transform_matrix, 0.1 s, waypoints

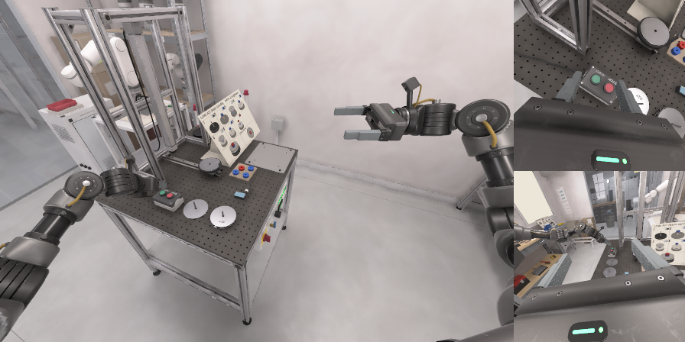R 547 -331 1239, 29 95 -7, 96 -29 3, 110. L 767 259 921, 68 -15 -72, -22 -98 0, 63. Base. Camera 133 -18 1476, 74 -16 -65, -21 -98 0
right matrix: -0.005 0.956 0.294 0.547 0.075 -0.293 0.953 -0.331 0.997 0.027 -0.070 1.239; gripper: 0.110
left matrix: 0.704 -0.220 0.675 0.767 -0.159 -0.976 -0.152 0.259 0.692 0.000 -0.722 0.921; gripper: 0.063
base: 0.000 0.000 0.000

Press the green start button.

right matrix: -0.006 0.956 0.294 0.547 0.075 -0.292 0.953 -0.331 0.997 0.027 -0.070 1.239
left matrix: 0.697 -0.222 0.682 0.791 -0.160 -0.975 -0.155 0.254 0.699 -0.001 -0.715 0.891; gripper: 0.008
